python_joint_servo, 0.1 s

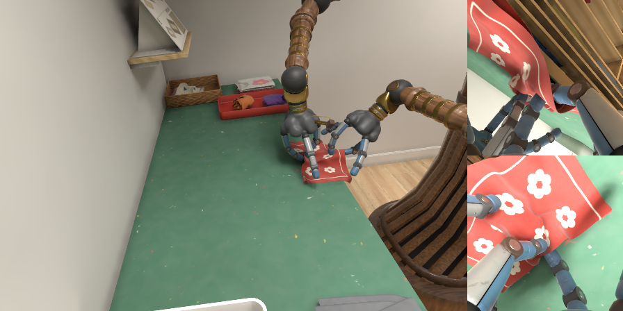R joints 18 69 -112 80 77 -69 66, 617 7 42, -11 0 -99, 99 3 -11, 0, tips 0 -9 178, 141 0 160, 1 10 177, -140 0 160. L joints 62 29 -136 112 -25 -82 82, 505 4 35, 71 1 -71, -71 -2 -71, 0, tips 0 9 178, 139 0 161, 0 -10 177, -140 0 160. Torso joints 482. Base. Camera 867 926 644, 0 -85 -52, -99 7 -10
right.servo_j([0.313, 1.199, -1.948, 1.401, 1.349, -1.199, 1.159])
right.gripper.move(0.000)
right.move_thumb(0.000, -0.009, 0.178)
right.move_index(0.141, 0.000, 0.160)
right.move_middle(0.001, 0.010, 0.177)
right.move_ring(-0.140, 0.000, 0.160)
left.servo_j([1.088, 0.513, -2.366, 1.951, -0.429, -1.424, 1.430])
left.gripper.move(0.000)
left.move_thumb(0.000, 0.009, 0.178)
left.move_index(0.139, 0.000, 0.161)
left.move_middle(0.000, -0.010, 0.177)
left.move_ring(-0.140, 0.000, 0.160)
torso.move(0.482)
base.move(0.000, 0.000, 0.000)

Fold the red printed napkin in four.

right.servo_j([0.301, 1.215, -1.935, 1.371, 1.420, -1.227, 1.115])
right.move_thumb(0.000, -0.003, 0.175)
right.move_middle(0.000, 0.001, 0.172)
left.servo_j([1.086, 0.514, -2.351, 1.982, -0.420, -1.449, 1.406])
left.move_thumb(0.000, 0.006, 0.176)
left.move_index(0.140, 0.000, 0.160)
left.move_middle(0.000, 0.001, 0.170)
